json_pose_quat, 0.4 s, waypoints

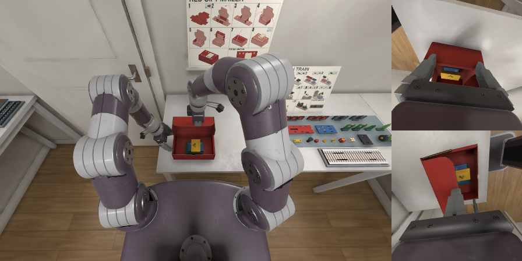R 413 -11 242, 3 0 -100, -100 0 -3, 0. L 404 139 81, 0 -39 -92, 100 0 0, 94. Base. Head 0 57. Camera 9 0 810, 54 0 -84, 0 -100 0
{"right": {"position": [0.413, -0.011, 0.242], "rotation": [0.011, -0.707, 0.707, -0.013], "gripper": 0.000}, "left": {"position": [0.404, 0.139, 0.081], "rotation": [0.140, 0.693, 0.693, -0.140], "gripper": 0.094}, "base": [0.000, 0.000, 0.000], "head": [-0.001, 1.000]}

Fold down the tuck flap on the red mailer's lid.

{"right": {"position": [0.419, -0.011, 0.241], "rotation": [0.011, -0.707, 0.707, -0.012]}, "left": {"position": [0.404, 0.139, 0.072], "rotation": [0.135, 0.695, 0.694, -0.133]}}
